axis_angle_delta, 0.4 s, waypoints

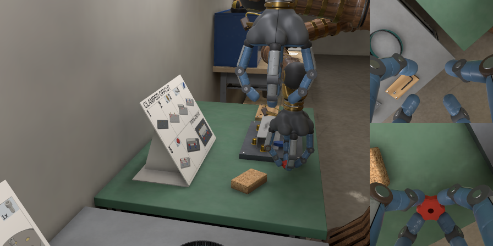R 398 347 876, 1 0 -100, -99 -16 -1, 32, tips 0 -26 178, 25 0 178, 0 25 178, -27 -1 178. L 438 680 1183, 0 0 -100, 0 -100 0, 60, tips 0 40 179, 40 0 179, 0 -40 179, -39 0 179. Base. Camera 395 1501 1397, 27 -91 -33, -96 -28 -1

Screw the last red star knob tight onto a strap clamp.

right position: 1.4 -15.4 4.4; rotation: -0.02 0.01 1.00 22.6; gripper: 1.7; thumb: 0.0 1.0 -0.5; index: -1.6 0.0 -0.8; middle: 0.0 -1.6 -0.8; ring: 1.6 0.1 -0.8
left position: 0.0 -0.1 0.0; rotation: 0.99 0.12 0.00 0.1; gripper: 6.0; thumb: 0.0 0.0 0.0; index: 0.0 0.0 0.0; middle: 0.0 0.0 0.0; ring: -0.1 0.0 0.0
base: 0.0 0.0 0.0
